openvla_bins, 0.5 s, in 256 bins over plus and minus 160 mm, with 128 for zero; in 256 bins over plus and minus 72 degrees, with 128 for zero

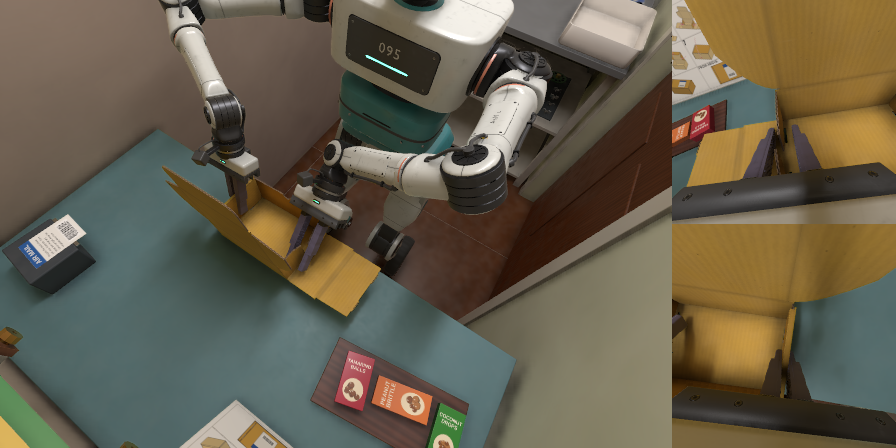R -246 -44 874, -7 71 70, -80 -45 39, 8. L -90 86 786, -39 89 25, -79 -46 40, 30. Base. Camera 794, 6 -48 -88

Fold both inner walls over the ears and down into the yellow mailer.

125 129 127 127 130 128 1 142 83 99 168 152 117 140 128 128 128
